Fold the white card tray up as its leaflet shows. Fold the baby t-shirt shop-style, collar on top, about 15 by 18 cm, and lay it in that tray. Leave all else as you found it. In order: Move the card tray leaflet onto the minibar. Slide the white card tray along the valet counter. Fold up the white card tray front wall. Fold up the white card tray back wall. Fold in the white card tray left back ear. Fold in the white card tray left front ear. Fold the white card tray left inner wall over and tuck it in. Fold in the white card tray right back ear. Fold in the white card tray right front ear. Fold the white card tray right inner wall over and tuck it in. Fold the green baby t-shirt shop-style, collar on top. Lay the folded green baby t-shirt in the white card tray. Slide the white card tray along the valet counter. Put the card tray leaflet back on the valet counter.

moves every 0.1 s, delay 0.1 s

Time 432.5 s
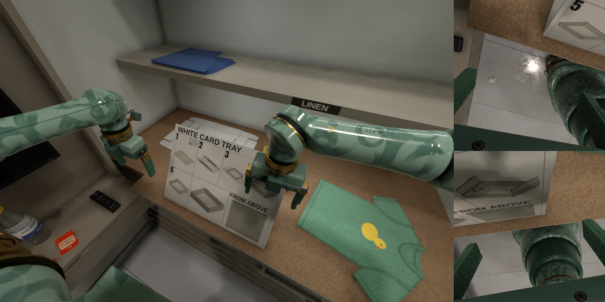C543 R527602311500600500592500462110e589540273 L428607339500600500592500462110e377551289 E523543

hold
E490501
E466502
E432505
E401507
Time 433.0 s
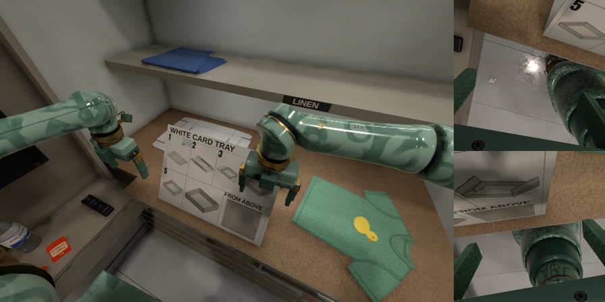C543 R517602313500600500596500473110e583540283 L415607330500600500596500472110e370551274 E516543

E381509
E379509
E395507
E427505
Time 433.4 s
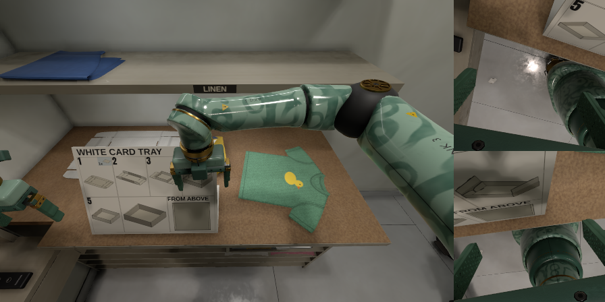C545 R473601311500600500598500522110e546539316 L376606278500600500598500522110e363550207 E488545

hold
hold
hold
hold
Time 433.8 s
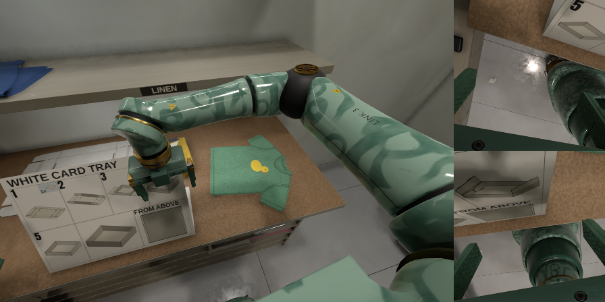C546 R461601307500600500594500535110e533539322 L370606261500600500594500535110e367550189 E480546

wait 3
E507500
E526500
E554500
E586500
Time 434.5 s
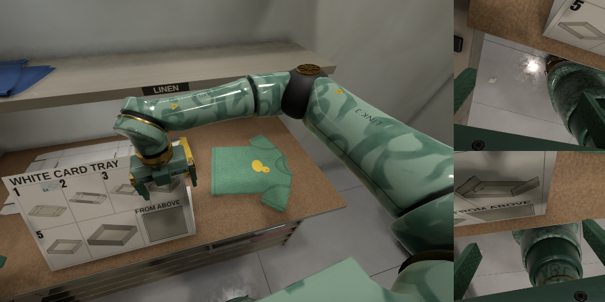C546 R466601309500600500595500530110e538539320 L372606268500600500596500530110e365550196 E483546

E614500
E637500
E654500
E662500
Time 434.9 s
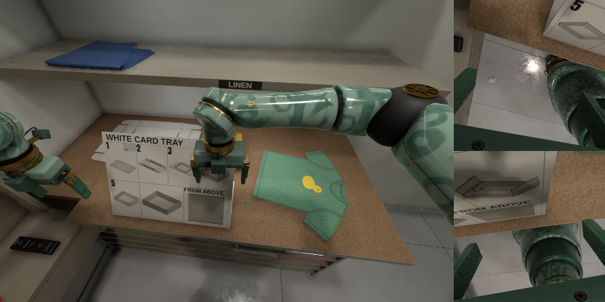C546 R509601315500600500598500482110e577539291 L406606323500600500598500481110e367550263 E511546

E662500
E654500
E637500
E614500
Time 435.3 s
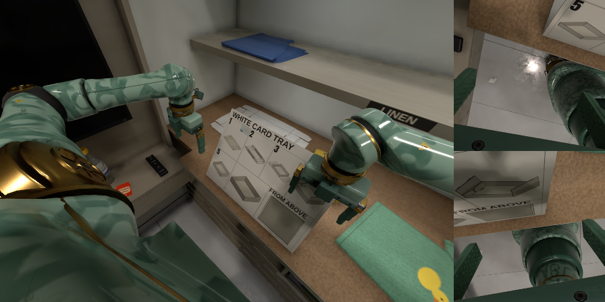C546 R563601289500600500564500424110e601539227 L489606360500600500564500423110e420550339 E550546

E584500
E550500
hold
hold
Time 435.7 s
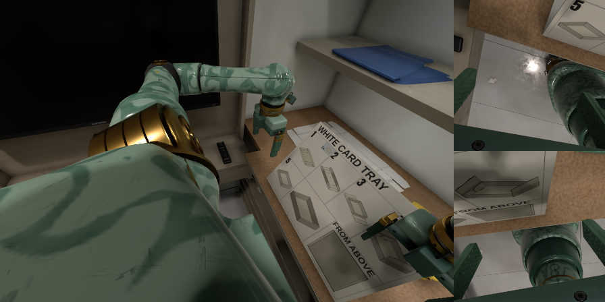C546 R581601263500600500534500406110e594539192 L536606355500600500534500406110e463550359 E571546

hold
hold
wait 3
E492500
E475499
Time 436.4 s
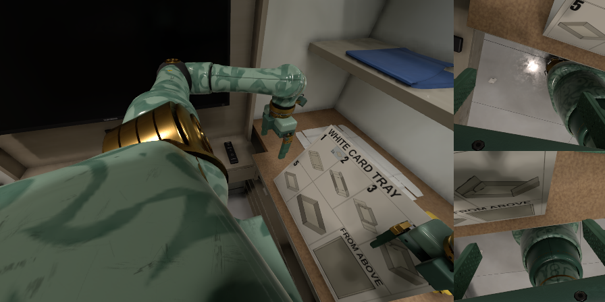C546 R581601262500600500533500406110e594539190 L537606355500600500533500405110e465550360 E571546

E451499
E426499
E401498
E379498
